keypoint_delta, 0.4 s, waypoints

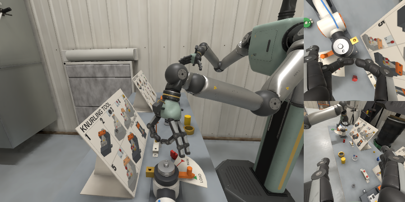R 260 130 1023, -51 37 -78, -86 -21 46, 126, tips 0 -75 145, 23 74 147, 0 74 147, -23 74 147. L 20 302 407, -25 91 -32, -79 -1 61, 2, tips 0 11 129, 23 -90 139, 0 -8 131, -23 -89 139. Base. Camera 475, -1 35 94, 100 3 0

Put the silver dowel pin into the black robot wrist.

R500500500500500500500500500 L505508487526501484523501498t500498499i500501500m500504498r500500500
